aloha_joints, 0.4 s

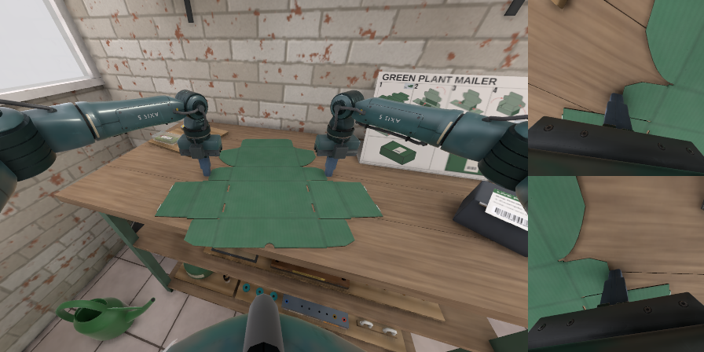R joints 98 32 -98 70 -83 90 -142, 569 -209 12, 0 -1 -100, 0 -100 1, 0. L joints 102 28 -104 70 -79 86 -140, 571 183 13, 1 2 -100, -1 -100 -2, 0. Torso joints 260. Base. Head 0 38. Camera 115 0 351, 79 0 -62, 0 -100 0
[1.774, 0.490, -1.810, 1.225, -1.376, 1.504, -2.443, 0.00, 1.714, 0.558, -1.705, 1.229, -1.441, 1.564, -2.475, 0.00, 0.260, 0.000, 0.000, 0.000, -0.002, 0.663]

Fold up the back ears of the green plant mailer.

[1.776, 0.521, -1.764, 1.223, -1.327, 1.496, -2.475, 0.00, 1.715, 0.587, -1.661, 1.228, -1.388, 1.556, -2.500, 0.00, 0.260, 0.000, 0.000, 0.000, -0.001, 0.663]
